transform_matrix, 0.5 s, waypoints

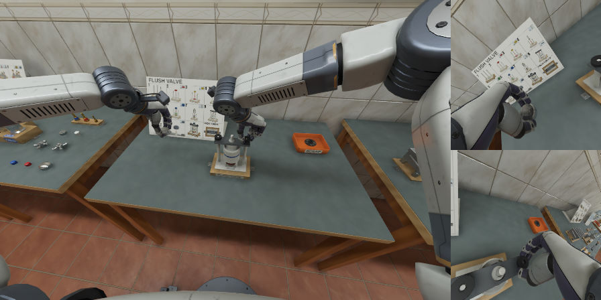R 565 -53 178, 0 1 -100, 64 -76 0, 20, tips 15 26 125, 23 62 126, 6 61 126, -10 43 56, -22 42 51. L 567 255 202, 0 0 -100, -100 8 0, 34, tips 16 -21 124, 24 -70 125, 6 -71 125, -10 -43 56, -22 -42 51. Base. Head 3 45. Camera 132 4 541, 71 4 -70, 6 -100 0
right matrix: 0.764 0.645 0.002 0.565 0.645 -0.764 0.006 -0.053 0.005 -0.003 -1.000 0.178; gripper: 0.020; thumb: 0.015 0.026 0.125; index: 0.023 0.062 0.126; middle: 0.006 0.061 0.126; ring: -0.010 0.043 0.056; little: -0.022 0.042 0.051
left matrix: -0.076 -0.997 -0.003 0.567 -0.997 0.076 0.003 0.255 -0.003 0.003 -1.000 0.202; gripper: 0.034; thumb: 0.016 -0.021 0.124; index: 0.024 -0.070 0.125; middle: 0.006 -0.071 0.125; ring: -0.010 -0.043 0.056; little: -0.022 -0.042 0.051
base: 0.000 0.000 0.000
head: 0.056 0.781

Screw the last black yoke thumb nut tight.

right matrix: 0.976 -0.217 0.003 0.563 -0.217 -0.976 -0.003 -0.051 0.004 0.003 -1.000 0.178; gripper: 0.023; thumb: 0.016 0.024 0.125; index: 0.023 0.064 0.126; middle: 0.006 0.063 0.126; ring: -0.010 0.043 0.055
left matrix: -0.077 -0.997 -0.005 0.567 -0.997 0.077 0.001 0.256 -0.001 0.005 -1.000 0.202; gripper: 0.019; thumb: 0.016 -0.030 0.123; index: 0.024 -0.067 0.125; middle: 0.006 -0.066 0.124; ring: -0.011 -0.043 0.056; little: -0.021 -0.041 0.052
head: 0.054 0.781
